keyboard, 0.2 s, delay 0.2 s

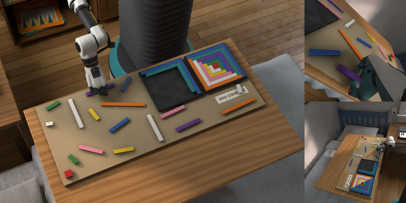R -149 1549 969, 0 100 0, 42 0 -91, 9, tips 17 30 107, 18 64 108, 7 43 74, -10 40 66, -22 39 59. Base. Camera 1563, 4 86 51, 100 -4 0

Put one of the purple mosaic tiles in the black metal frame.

> x7 thumb 0 1 0 index 1 -4 0
